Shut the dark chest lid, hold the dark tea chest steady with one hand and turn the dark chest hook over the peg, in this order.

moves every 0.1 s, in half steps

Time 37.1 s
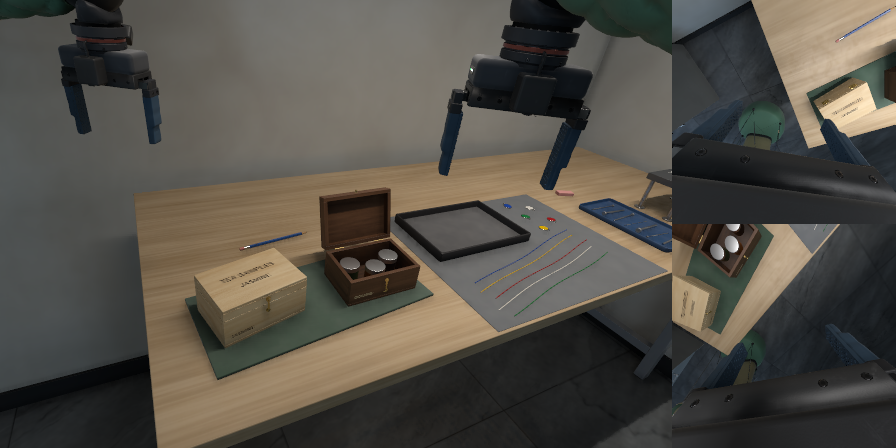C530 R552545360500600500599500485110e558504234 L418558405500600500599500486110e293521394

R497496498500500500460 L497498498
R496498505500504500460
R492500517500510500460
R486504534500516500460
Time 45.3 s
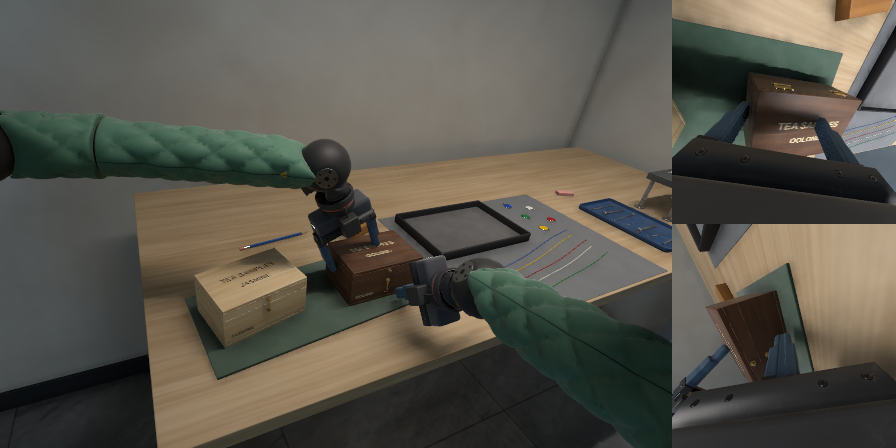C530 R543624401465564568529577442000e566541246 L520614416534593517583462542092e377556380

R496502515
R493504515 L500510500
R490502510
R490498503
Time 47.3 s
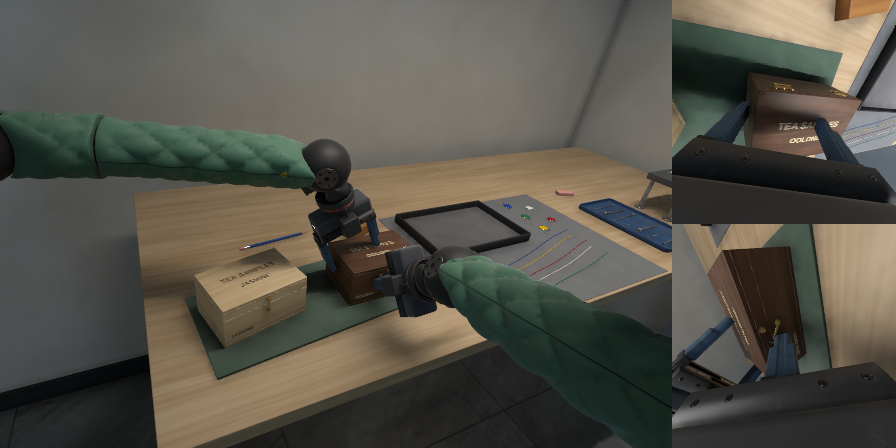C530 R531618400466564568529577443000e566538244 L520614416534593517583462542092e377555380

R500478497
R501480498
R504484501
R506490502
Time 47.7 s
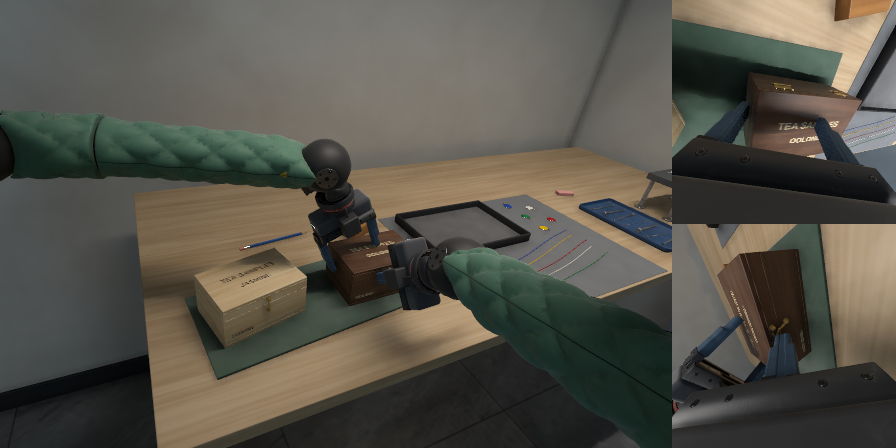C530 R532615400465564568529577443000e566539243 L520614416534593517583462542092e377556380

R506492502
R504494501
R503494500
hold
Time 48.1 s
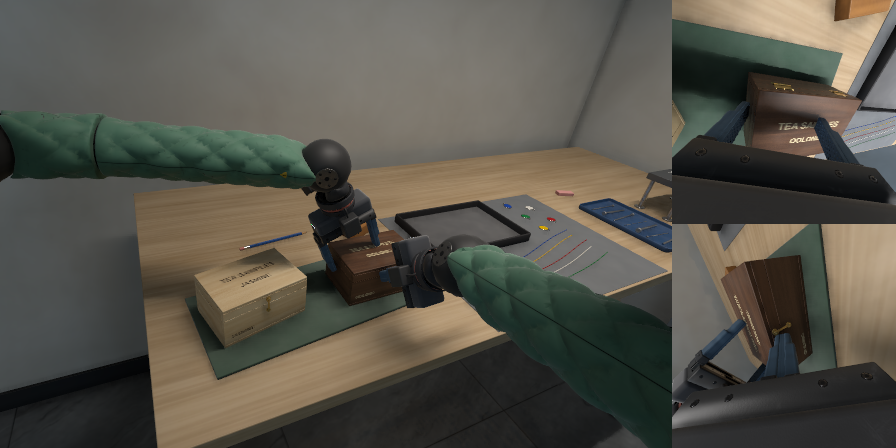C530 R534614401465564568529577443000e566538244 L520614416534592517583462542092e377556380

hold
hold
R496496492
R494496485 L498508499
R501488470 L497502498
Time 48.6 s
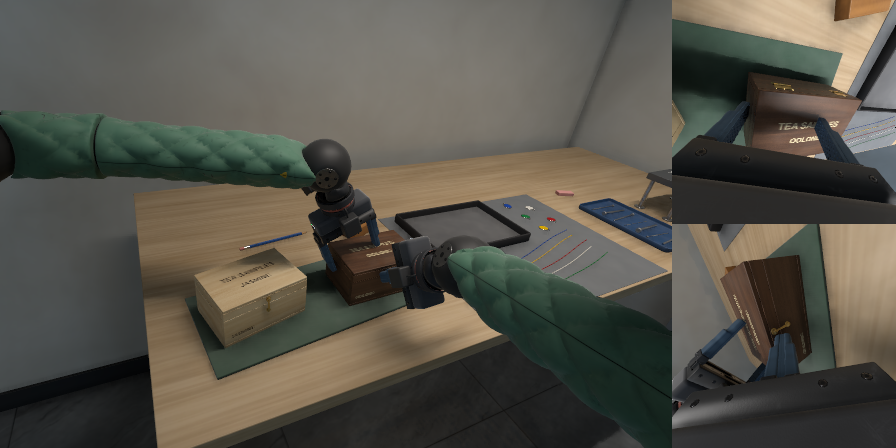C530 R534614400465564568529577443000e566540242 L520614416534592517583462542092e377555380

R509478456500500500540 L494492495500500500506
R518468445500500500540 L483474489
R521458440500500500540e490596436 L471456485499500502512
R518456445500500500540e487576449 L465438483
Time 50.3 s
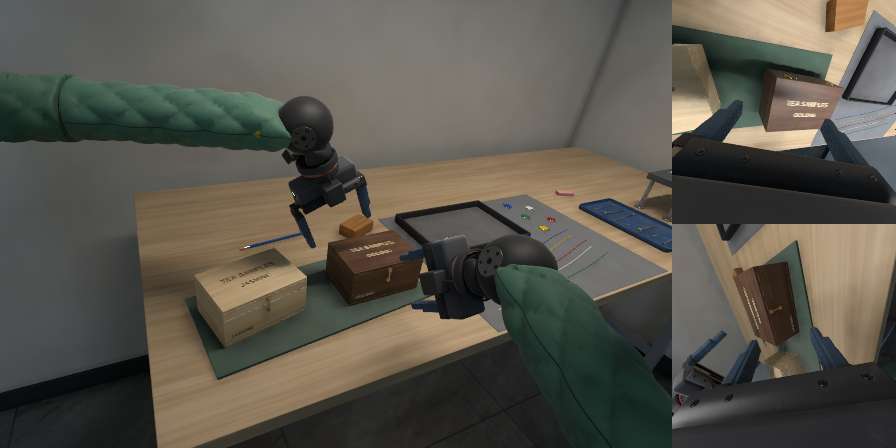C530 R541602383465564568529577443070e561572219 L511597411533593517583462542110e366545386

hold
hold
hold
hold
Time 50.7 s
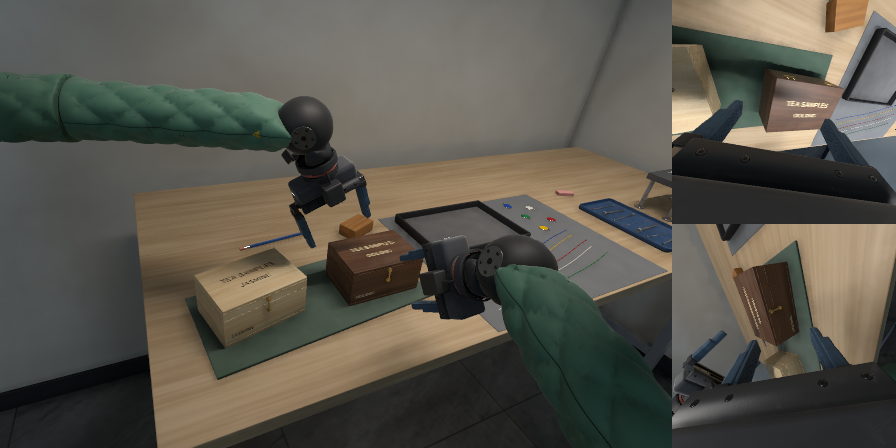C530 R541602383465564568529577443070e561572219 L510597411533593517583462542110e365545386

hold
hold
hold
hold
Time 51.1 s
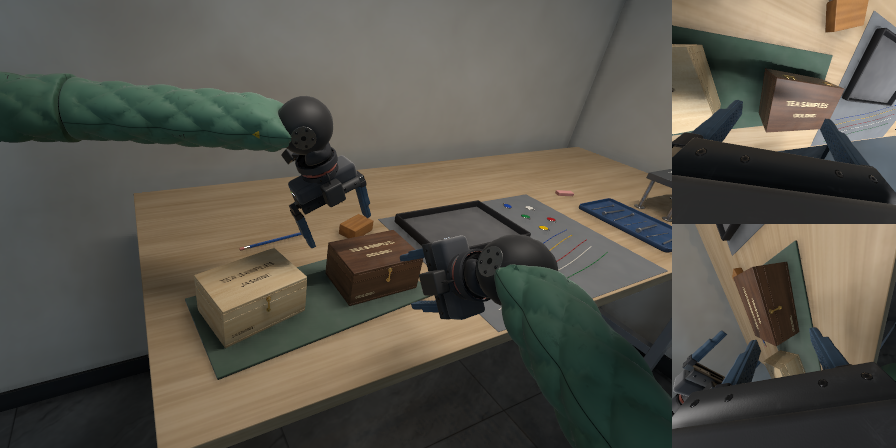C530 R541602383465564568529577443070e561572219 L510597411533593517583462542110e365545386

done
